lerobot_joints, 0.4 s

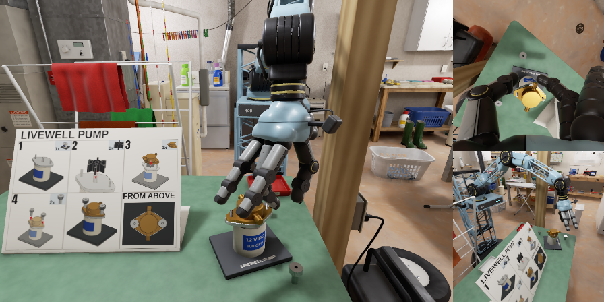R joints -15 53 -18 61 19 57 43, 973 102 1067, 20 5 -98, 67 -73 10, 35, tips 0 -31 176, 30 119 162, 0 27 177, -30 124 158. Torso joints 565. Base. Camera 1400 73 1316, -92 -18 -36, -19 98 -1
{"j1.pos": -14.6, "j2.pos": 53.1, "j3.pos": -17.9, "j4.pos": 60.9, "j5.pos": 19.3, "j6.pos": 56.6, "j7.pos": 42.8, "grip.pos": 23, "thumb_x.pos": 0.0, "thumb_y.pos": -31.3, "thumb_z.pos": 175.6, "index_x.pos": 30.3, "index_y.pos": 119.3, "index_z.pos": 161.7, "middle_x.pos": 0.0, "middle_y.pos": 26.6, "middle_z.pos": 177.5, "ring_x.pos": -30.3, "ring_y.pos": 123.5, "ring_z.pos": 158.0, "t1.pos": 564.6, "forward.pos": 0.0, "left.pos": 0.0, "turn_left.pos": 0.0}

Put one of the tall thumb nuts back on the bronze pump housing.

{"j1.pos": -12.2, "j2.pos": 64.1, "j3.pos": -15.2, "j4.pos": 38.4, "j5.pos": 15.2, "j6.pos": 75.6, "j7.pos": 33.6, "grip.pos": 26, "thumb_x.pos": 0.0, "thumb_y.pos": -32.9, "thumb_z.pos": 175.3, "index_x.pos": 30.3, "index_y.pos": 124.2, "index_z.pos": 156.6, "middle_x.pos": 0.0, "middle_y.pos": 30.2, "middle_z.pos": 177.9, "ring_x.pos": -30.3, "ring_y.pos": 125.0, "ring_z.pos": 156.4, "t1.pos": 564.6, "forward.pos": -0.2, "left.pos": 0.0, "turn_left.pos": 0.0}
